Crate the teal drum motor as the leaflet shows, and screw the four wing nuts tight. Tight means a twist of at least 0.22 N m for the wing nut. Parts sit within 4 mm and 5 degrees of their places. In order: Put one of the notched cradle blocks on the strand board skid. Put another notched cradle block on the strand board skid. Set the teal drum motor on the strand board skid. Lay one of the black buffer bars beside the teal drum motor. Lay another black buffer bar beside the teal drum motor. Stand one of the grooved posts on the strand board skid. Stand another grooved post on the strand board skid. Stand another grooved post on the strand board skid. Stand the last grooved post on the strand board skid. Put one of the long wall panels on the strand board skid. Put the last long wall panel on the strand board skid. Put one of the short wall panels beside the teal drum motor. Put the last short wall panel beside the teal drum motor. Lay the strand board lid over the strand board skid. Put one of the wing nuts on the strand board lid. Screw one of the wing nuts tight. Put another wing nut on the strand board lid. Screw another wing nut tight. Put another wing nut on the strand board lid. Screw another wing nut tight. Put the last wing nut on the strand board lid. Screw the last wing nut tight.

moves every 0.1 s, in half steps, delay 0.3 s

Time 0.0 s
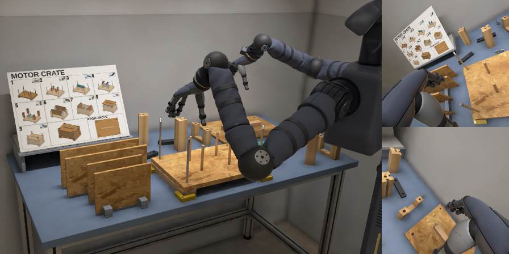C521 R557622698500600500426500567096t515488623i521606624m504606625r487607622l472604602e645603712 L508619575500600500575500433096t515512623i521394624m504394625r487393622l472396602e552625508

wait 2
Ri501500500r500489501l500498501
Ri502500500m501500500r500458494l502476507
Ri502500500m502500500r502437467l506446496
Rm502500500r503451448l507440468
Rl505463455
Rl501490466
Rl500500486
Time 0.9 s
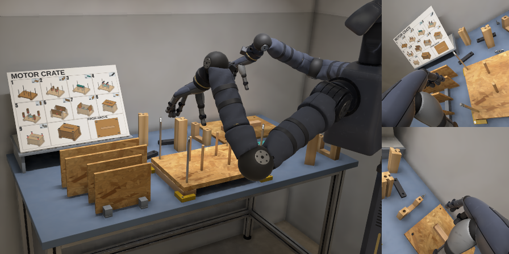C521 R557622698500600500426500567096t515488623i523605624m505606625r489549601l476561605e645603712 L508619576500600500575500433096t515512623i521394624m504394625r487393622l472396602e552625508

Rt500501500i500498501m500499500r500500495l500501494
R496508499500492500500t500509501i500488501m500491500
R487520496500482500500t500511501i500486501m500488500
R476534495500470500500t500514501i501489500m500488500
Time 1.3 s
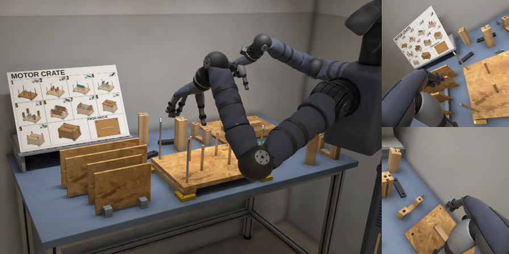C521 R557622698500600500426500567096t515488623i523605624m506606625r490540570l478538563e645603712 L508619575500600500574500433096t515512623i521394624m504394625r487393622l472396602e552625508

R469544492500458500500t500512500i501490500m500488500
R468552490500452500500t500513500i500489500m500488500
R466554489499450502500t500506500i500496500m500489500
R463556491499448502500t500505500i500496500m500495500
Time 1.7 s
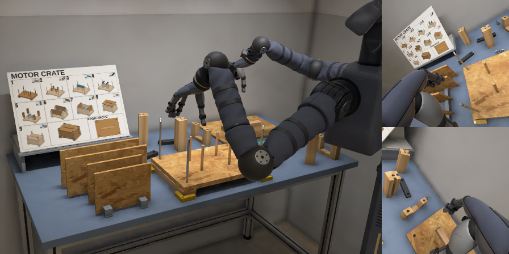C521 R553627698500600500415500553075t515502624i524591626m506593625r490540566l479539560e645607712 L508619575500600500575500433096t515512623i521394624m504394625r487393622l472396602e552625508

R463554491499448502500t500504500
R466554489499450502500t501516498i499491499m500494498r500501498l500500498
R466554489499450502500t500504500i500497500m500497500r500500499l500500499
R463554491500448500500t500497500i500501500m500500501r500500501
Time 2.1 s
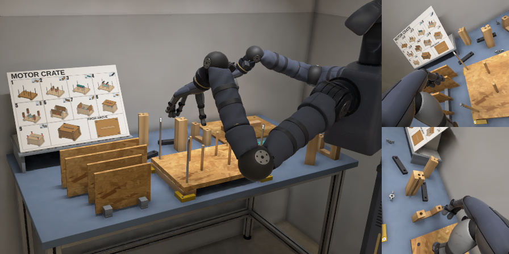C521 R546639696500600500402500517056t515511624i524582626m506582625r490540566l479539560e644613710 L508619576500600500575500433096t515512623i521394624m504394625r487393622l472396602e552625508

R463554491500448500500m500503501r500500501l501500501
R464552489499450502500
R465552491499452502500
R471544493502458501500
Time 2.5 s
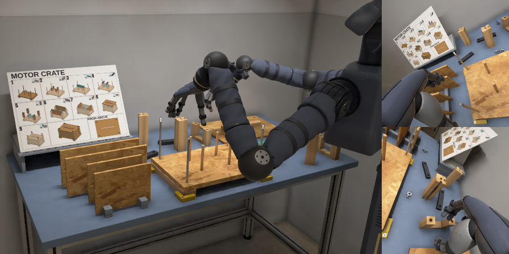C521 R538651693501600500402501479048t515516624i524579626m506579626r490540566l478539559e637617703 L508619576500600500575500433096t515512623i521394624m504394625r487393622l472396602e552625508

R479532493502468501500
R489518496501480503500
R496508499
hold
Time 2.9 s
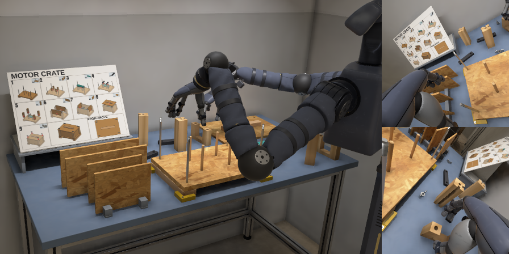C521 R531661691501600500415500448052t515513624i524580625m506581625r490540566l479539560e626617693 L508619576500600500575500433096t515512623i521394624m504394625r487393622l472396602e552625508

hold
R501502503
R499516502501500498500
R499532504
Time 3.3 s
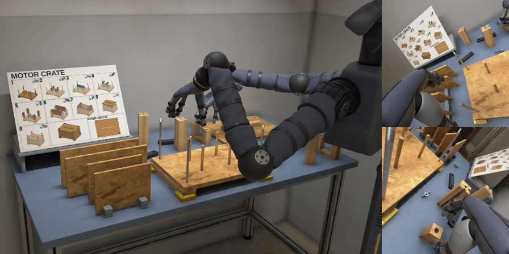C521 R530663691500600500418500443052t515513624i524580625m506581625r490540566l479539560e625617692 L508619576500600500574500433096t515512623i521394624m504394625r487393622l472396602e552625508

R499538502
R500538500500502500500
R500536500
R500530500e495502494
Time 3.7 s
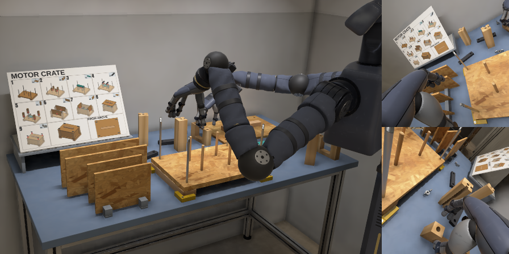C521 R530668692501600500418501443052t515513624i524580625m506581625r490540566l479539560e624618690 L508619575500600500575500433096t515512623i521394624m504394625r487393622l472396602e552625508

R500518500
hold
hold
hold
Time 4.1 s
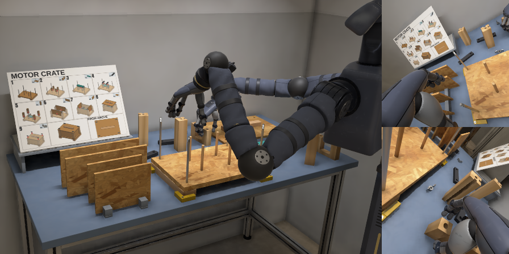C521 R529675691501600500417501444052t515513624i524580625m506581625r490540566l479539560e623620688 L508619575500600500575500433096t515512623i521394624m504394625r487393622l472396602e552625508

Rt500506500i500495500m500495500
hold
Rt500506500i500495500m500495500
Rt500504500i500495500m500495500
Rt500503500i500495500m500495500
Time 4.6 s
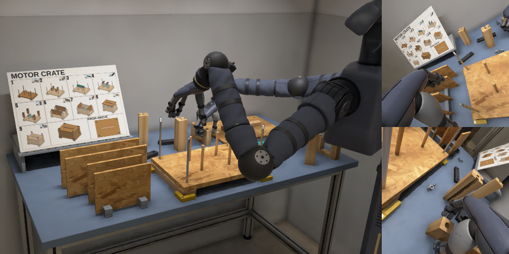C521 R529675691500600500417501444047t515516624i524577626m506578625r490540566l479539560e623620688 L508619575500600500574500433096t515512623i521394624m504394625r487393622l472396602e552625508

Rt500503500i500495500m500495500
Rt500504500i500494500m500495500
Ri500494500m500495500
Rt500504500i500494500m500495500
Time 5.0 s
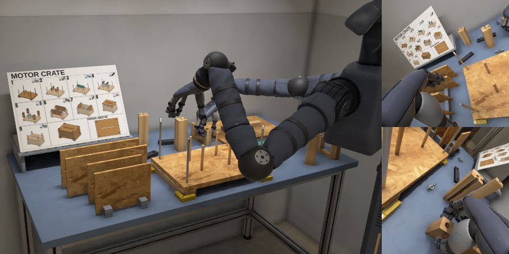C521 R529675691500600500417501444035t515521624i524571626m506572625r490540566l479539560e623620688 L508619575500600500574500433096t515512623i521394624m504394625r487393622l472396602e552625508

Rt500504500i500494500m500495500
Rt500504500i500494500m500495500
Rt500499500i500499500m500497500
Rt500508498i499496498m500497498r500500499l500500499
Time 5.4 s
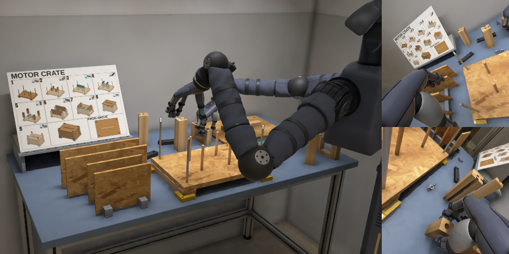C521 R529675691500600500417501444025t515525624i524564626m506565625r490540566l479539560e623620688 L508619575500600500575500433096t515512623i521394624m504394625r487393622l472396602e552625508

Rt501517495i499492497m500494497r500500497l500500497
Rt502524493i498489496m500491496
Rt502522493r500500497l501500497
R500486500m499490496r500500497
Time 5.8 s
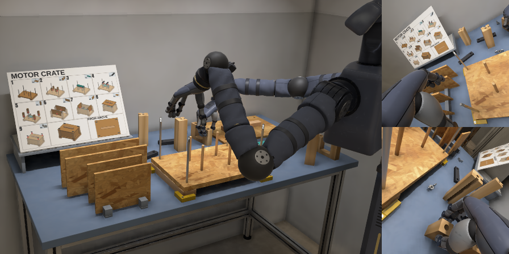C521 R529675691501600500417501444022t515526624i524562625m506563625r490540565l479539558e623620688 L508619575500600500575500433096t515512623i521394624m504394625r487393622l472396602e552625508

R500460500t502521494r500500497l501501498
R500436500i499488496r500500497l500500498
R502422501
R501416498r500500497l500500498
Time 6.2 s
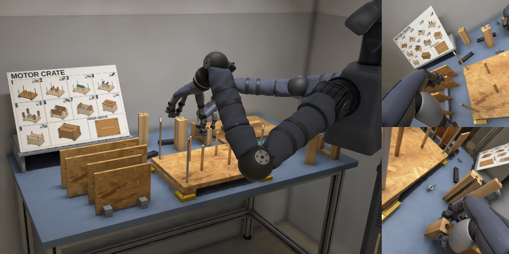C521 R529671691500600500417501444021t515527624i523562625m506563625r491540561l479540555e624619690 L508619576500600500574500433096t515512623i521394624m504394625r487393622l472396602e552625508

R502412494
R506414481e507466519
R511420459r499501499l500501499e512468523
R516432436498502499500
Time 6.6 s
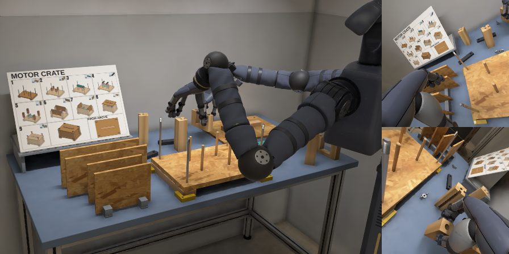C521 R530653691500600500417500444021t515527624i525562625m506563625r491540558l479540553e625612693 L508619576500600500574500433096t515512623i521394624m504394625r487393622l472396602e552625508

R521448412498504499500
R525464399r500501499l500501499
R524470394500502500500
R525472393500504500500
